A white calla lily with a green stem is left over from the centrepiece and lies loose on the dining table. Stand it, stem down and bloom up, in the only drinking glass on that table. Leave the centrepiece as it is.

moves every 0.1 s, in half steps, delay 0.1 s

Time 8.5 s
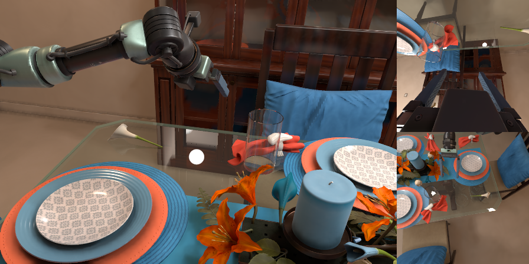C531 R506573420531565570409498542080e413546374

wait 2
R502504500496498499500
R502512502491492495500
R504522501487488492500
R504528501480484489500
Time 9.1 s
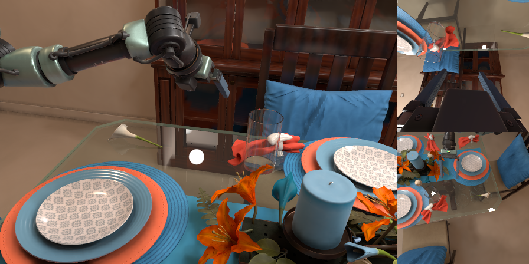C531 R507575420530567568408502538080e413546375

R505534503476478487500
R507542505470472486500
R507546505465466483500
R505548505463460481500
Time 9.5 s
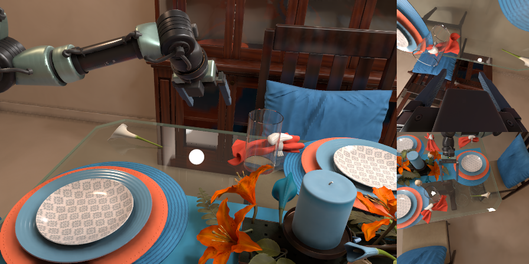C531 R508583421526577558403518518080e417546377

R503550508459454481500
R499552510457448482500
R496552513455442482500e520496531
R490550516451436484500e518494540
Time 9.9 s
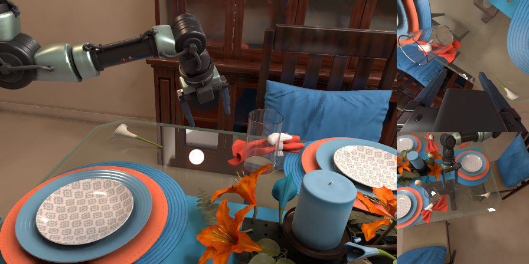C531 R508594422519589541408531476080e422546381

R481554523445422485500e517492548
R475548524448420489500e511492549
R471540524451416493500e505492550
R463534527451412497500e499490553
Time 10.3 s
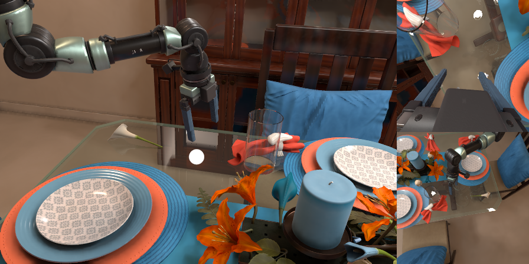C531 R504605427513598514442519421080e425544390

R455528528450410501500e493488553
R448520531448406505500e485486555
R442514532449404509500e479484555
R436508533449404513500e471484552
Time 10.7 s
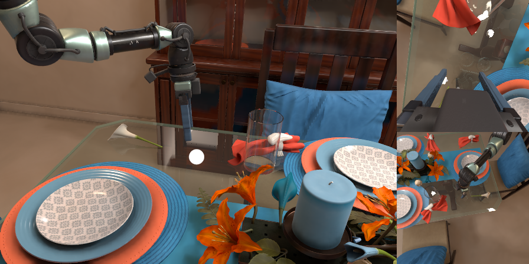C531 R494610434512598484508483402080e424542402

R432502534450402517500e464484549
R430494534450404519500e460482546
R428488534448408519500e455480541
R426484532448410521500e452482535
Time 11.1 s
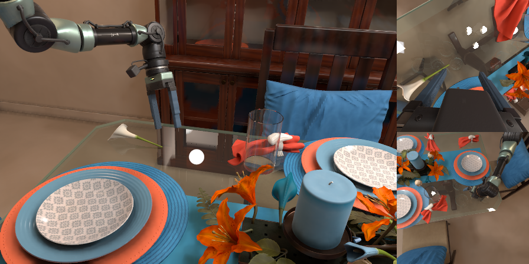C531 R478610441521589459572458445080e416538412

R426482532450414521500e450482529
R428480532452420521500e449482523
R430478532452426519500e450480519
R431476530456432516500e452482515
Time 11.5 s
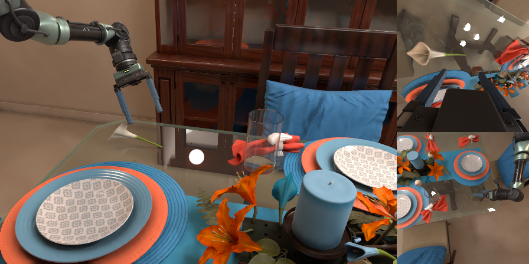C531 R462606448540575448591463516080e405534418

R437476527459438514500e455484508
R441478524461444511500e460486505
R446480522465452511500e464488503
R454484518471460508500e470490500
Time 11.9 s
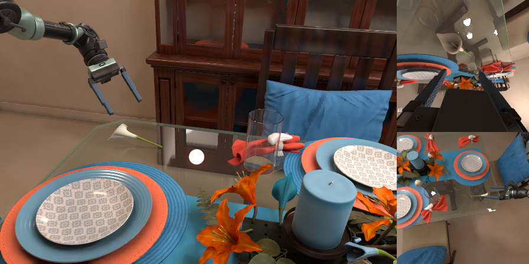C531 R448601454558563449575484564080e395531420

R462486515476468505500e476492499
R471490510482478504500e482492500
R481492507488486504500e488494500
R490496503494492501500e494498499
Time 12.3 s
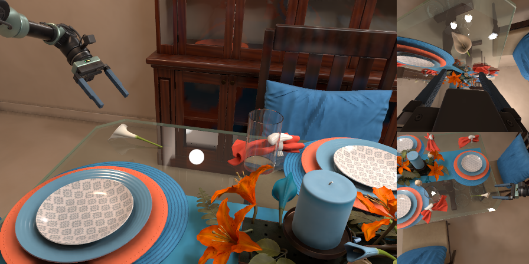C531 R441599457566558452559499581080e389529420

hold
hold
hold
R500508500e500508500
R500524500e500522500
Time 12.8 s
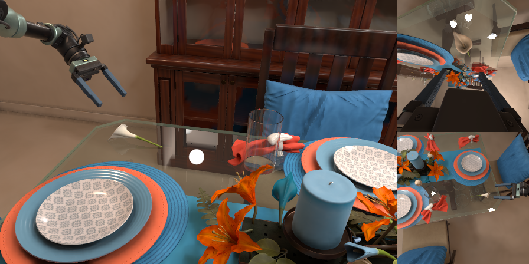C531 R440598457567557453557500582080e388529420

R500538500e500536500
R500542500e500542500
R500536500e498540498
R500522500e498526498
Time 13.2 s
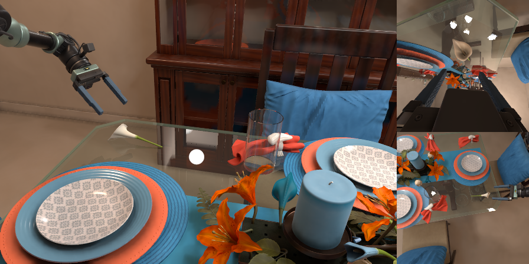C531 R440606457567557453557500582080e388535420

Re500508500
hold
hold
hold
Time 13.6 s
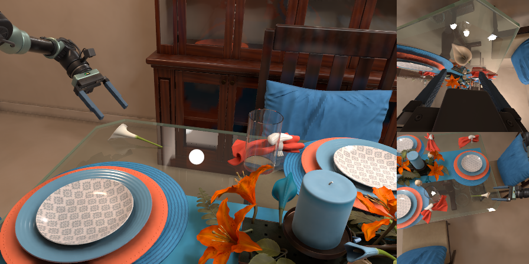C531 R440608457567557453558500582080e388539420

hold
R503524495
R507548491500502500500
R512552486
R516546486
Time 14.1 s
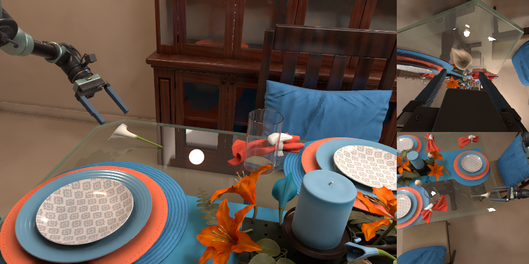C531 R441613456567557452558500581080e391538422

R516536486
R514526488
R511516492
R505508495
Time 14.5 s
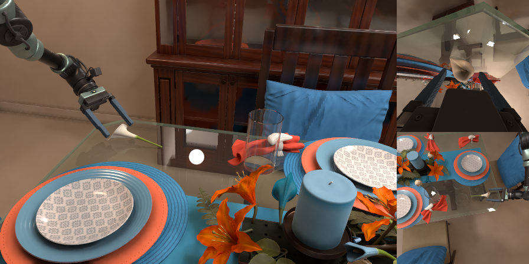C531 R444621453567557452558500581080e398539424

R502502500
hold
hold
R500500500500502500465
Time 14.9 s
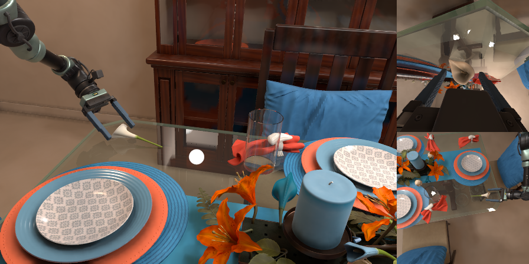C531 R445622452567557452558500581080e398539424

hold
hold
hold
R500498500502500502500
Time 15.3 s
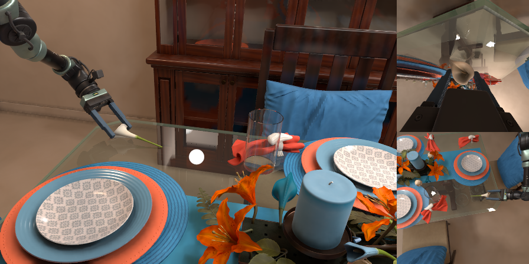C531 R445622452566557452559500581053e399538425

R504488497506506501500
R507478495512514500500
R511468494516520502500
R515462492518522502500
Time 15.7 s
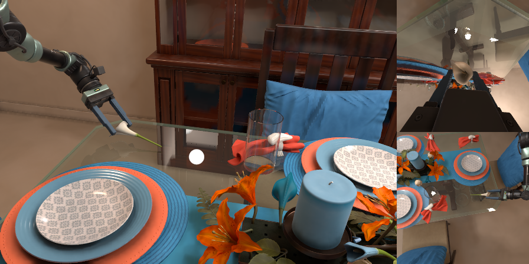C531 R446619452562561451564495576048e395540421

R521458491518524502497e477504481
R525456491518524502500e482500488
R527460490518522502500e488502489
R525466491514518500500e493502493
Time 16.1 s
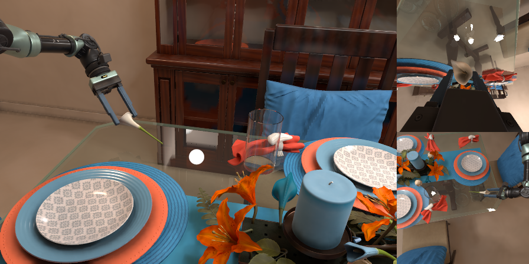C531 R451610450552570451577486562047e390542416

R515480494508510499500
hold
hold
hold
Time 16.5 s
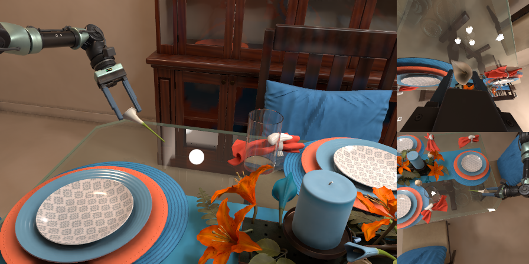C531 R453606449549572451581483557046e389542415

R515484494506510501500
R531468490516518502500
R543458488521524503500
R548452485523526505500
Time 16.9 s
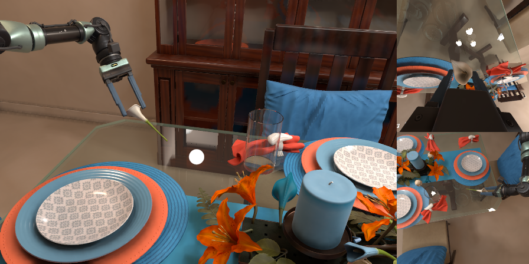C531 R458602448544576453586480548046e389542415

R554448484525526505500
R556446484523526503500
R560444482523526503500e522476541
R562442481525526503500
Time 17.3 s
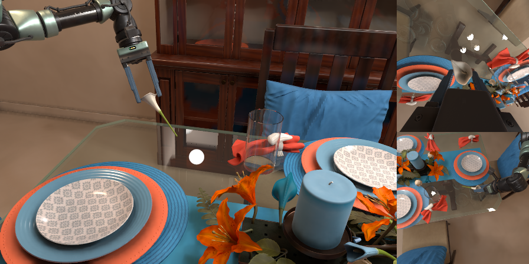C531 R470590444532586460594477525046e391540420

R564442481525528503500
R564442483523528503500
R566444483523526503500
R566446483523526503500
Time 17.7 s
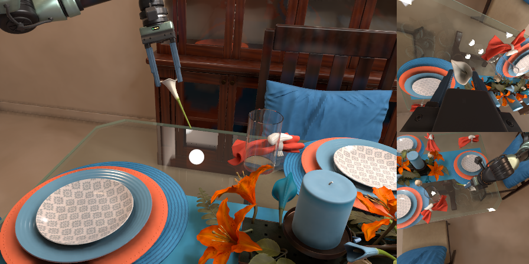C531 R484577440522593471597477500046e400533431

R566448483525526503500
R568452483525526503500e574450540
R568454483523526503500
R566456483523526503500
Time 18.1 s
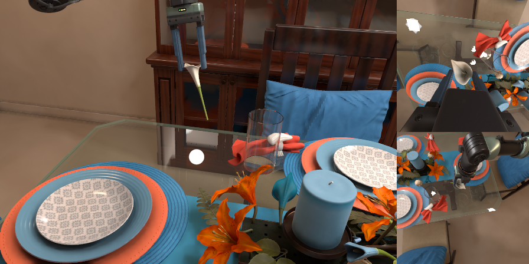C531 R499566437514598485596482477046e415524440

R566460483525526503500
R567464485525526505500
R565468485525528505500
R565472485525528503500
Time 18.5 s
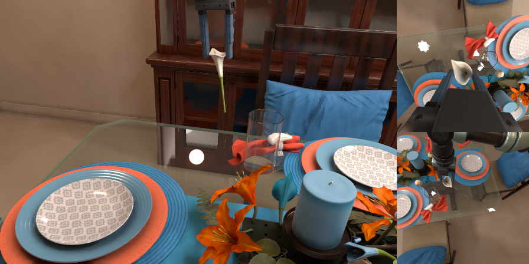C531 R514557433509600501589492456046e433513443

R563476485525526503500e569454486
R561480486523526503500e564454483
R557484488523528503500
R555488488525528503500
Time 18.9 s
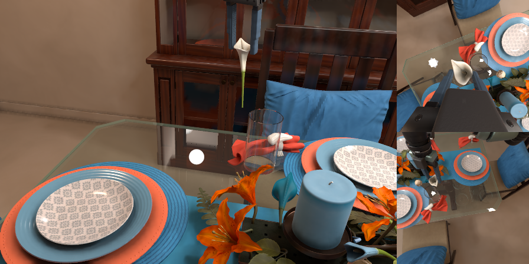C531 R527552430508598517578504438046e449503440

R551492489525526503500
R547494489525526503500
R543498492525526503500
R539500493523526503500
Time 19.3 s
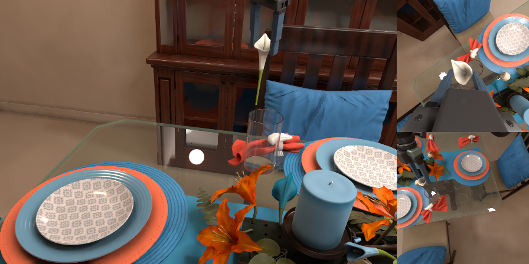C531 R538551428510594533564519425046e461497434

R530502496519522503500
R522502497514516502500
R512502498508510501500
R504500499
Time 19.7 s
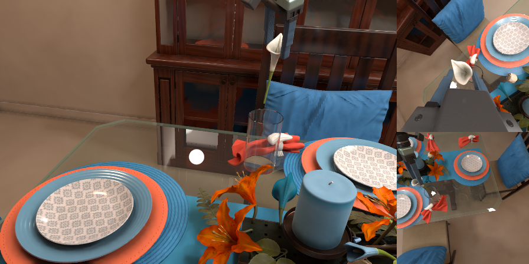C531 R544551427514589543552531420046e466495429

hold
hold
R500524502500498498500
R502552502e497518496
R500578502
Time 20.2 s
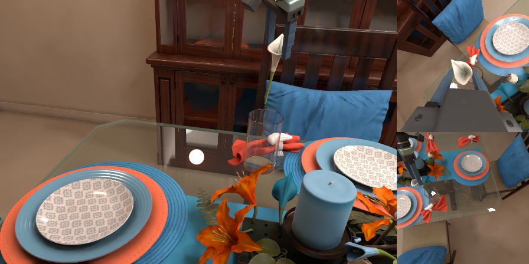C531 R545553427514589544551531420046e466496429

R496596499
R494602497
R496596499
R496584499e500530484
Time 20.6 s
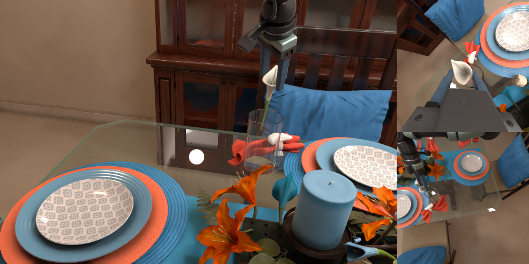C531 R544573427514589544552531420046e466505426

R496568499e500522486
R498546498
R498532498
R498518500
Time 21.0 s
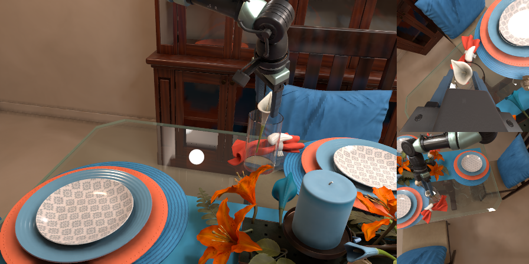C531 R543588426514589544552531420046e466511422

R498512500
hold
hold
hold
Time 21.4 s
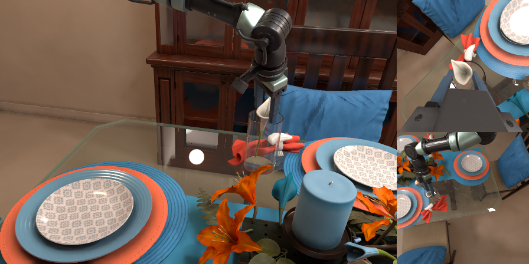C531 R543591427514589544552531420046e466512421

R500500500500500500513
hold
hold
hold
